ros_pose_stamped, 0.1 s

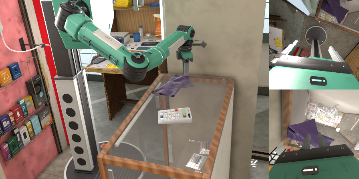R 575 -56 86, -1 -1 -100, 35 -94 0, 26. L 314 109 401, 0 0 -100, 0 -100 0, 110. Camera 737 -1500 723, -27 86 -44, 96 25 -10
right_pose: {position: {x: 0.5752, y: -0.0558, z: 0.0857}, orientation: {x: 0.984, y: 0.177, z: -0.005, w: 0.002}}
right_gripper: {position: 0.0256}
left_pose: {position: {x: 0.3143, y: 0.1086, z: 0.4015}, orientation: {x: -1.000, y: -0.001, z: 0.000, w: 0.000}}
left_gripper: {position: 0.1100}

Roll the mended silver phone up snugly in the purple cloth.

right_pose: {position: {x: 0.5993, y: -0.0475, z: 0.0752}, orientation: {x: 0.984, y: 0.180, z: -0.001, w: 0.002}}
left_pose: {position: {x: 0.3142, y: 0.1086, z: 0.4015}, orientation: {x: -1.000, y: -0.001, z: 0.000, w: 0.000}}
